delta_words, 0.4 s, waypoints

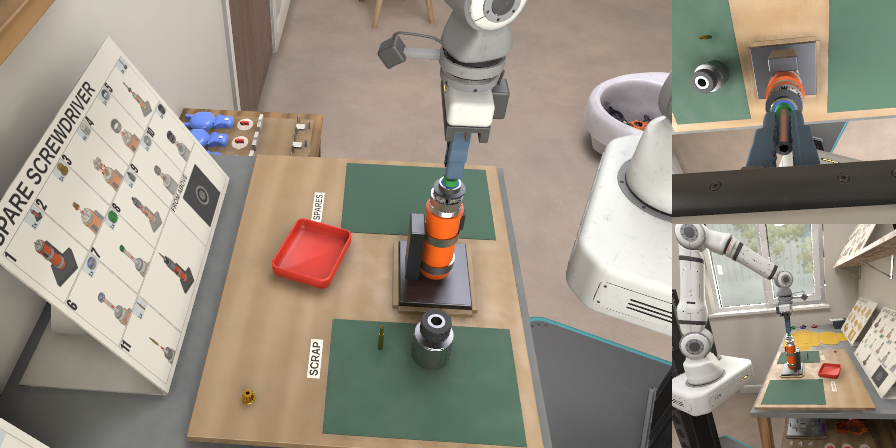R 149 505 629, 0 100 0, 7 0 100, 12. Camera 734, 1 70 72, 100 -1 0

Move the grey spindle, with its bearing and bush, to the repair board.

R right 24 down 1 near 52 tipaway 0 close 12
